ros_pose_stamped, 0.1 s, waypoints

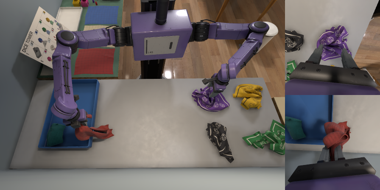R 552 -455 985, 8 -1 -100, -17 99 -2, 16. L 391 287 932, 0 0 -100, -99 12 0, 61. Base. Camera 766 -151 1757, -42 2 -91, 8 100 -1
right_pose: {position: {x: 0.5523, y: -0.4549, z: 0.9854}, orientation: {x: -0.083, y: 0.996, z: -0.009, w: 0.041}}
right_gripper: {position: 0.0160}
left_pose: {position: {x: 0.3912, y: 0.2869, z: 0.9322}, orientation: {x: 0.662, y: -0.750, z: -0.001, w: 0.001}}
left_gripper: {position: 0.0606}
base: {forward: 0.0000, left: 0.0000, turn_left: 0.000}

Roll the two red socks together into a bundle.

right_pose: {position: {x: 0.5482, y: -0.4268, z: 1.0204}, orientation: {x: -0.134, y: 0.990, z: -0.008, w: 0.031}}
right_gripper: {position: 0.0140}
left_pose: {position: {x: 0.3910, y: 0.2867, z: 0.9318}, orientation: {x: 0.662, y: -0.749, z: 0.002, w: 0.000}}
base: {forward: 0.0001, left: 0.0000, turn_left: 0.000}
